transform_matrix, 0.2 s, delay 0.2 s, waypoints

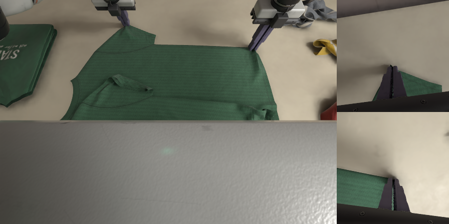R 612 -323 836, 6 0 -100, 0 -100 0, 5. L 736 173 845, 44 0 -90, 0 -100 0, 3. Base. Head 0 66. Camera 130 0 1302, 41 0 -91, 0 -100 0
right matrix: 0.998 0.001 0.059 0.612 0.001 -1.000 0.000 -0.323 0.059 0.000 -0.998 0.836; gripper: 0.005
left matrix: 0.899 0.001 0.438 0.736 0.002 -1.000 -0.001 0.173 0.438 0.002 -0.899 0.845; gripper: 0.003
base: 0.000 0.000 0.000
head: 0.000 1.150

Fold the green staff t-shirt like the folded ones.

right matrix: 0.988 0.001 0.155 0.604 0.001 -1.000 -0.001 -0.320 0.155 0.001 -0.988 0.857; gripper: 0.006
left matrix: 0.909 0.000 0.417 0.719 0.001 -1.000 -0.003 0.170 0.417 0.003 -0.909 0.893; gripper: 0.005
head: 0.000 1.143
